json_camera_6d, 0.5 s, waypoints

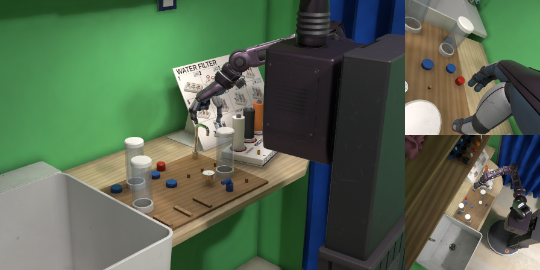R 14 -46 1656, 0 93 36, -100 3 -8, 54, tips 13 6 104, 20 72 105, 5 72 105, -9 34 55, -18 33 49. Base. Camera 733, 0 -93 -36
{"arm": {"position": [0.014, -0.046, 1.656], "rotation": [0.086, 0.362, -0.928, -0.996, 0.032, -0.080], "gripper": 0.054, "thumb": [0.013, 0.006, 0.104], "index": [0.020, 0.072, 0.105], "middle": [0.005, 0.072, 0.105], "ring": [-0.009, 0.034, 0.055], "little": [-0.018, 0.033, 0.049]}, "base": [0.000, 0.000, 0.000]}

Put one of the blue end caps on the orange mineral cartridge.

{"arm": {"position": [-0.090, 0.100, 1.593], "rotation": [0.007, 0.358, -0.934, -1.000, -0.001, -0.008], "gripper": 0.054, "thumb": [0.013, 0.006, 0.104], "index": [0.020, 0.072, 0.105], "middle": [0.005, 0.072, 0.105], "ring": [-0.009, 0.034, 0.055], "little": [-0.018, 0.033, 0.049]}, "base": [0.000, 0.000, 0.000]}
